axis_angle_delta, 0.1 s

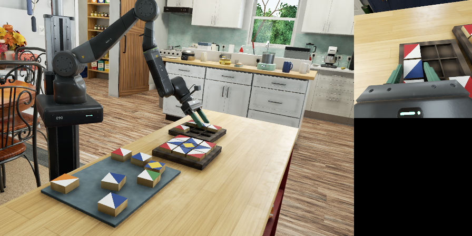R 451 512 41, 65 33 -68, 45 -89 0, 58. Base. Camera 1415 -278 422, -80 53 -28, 53 84 8

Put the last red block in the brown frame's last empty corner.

position: 0.1 -0.1 1.2; rotation: -0.16 0.12 -0.98 0.3
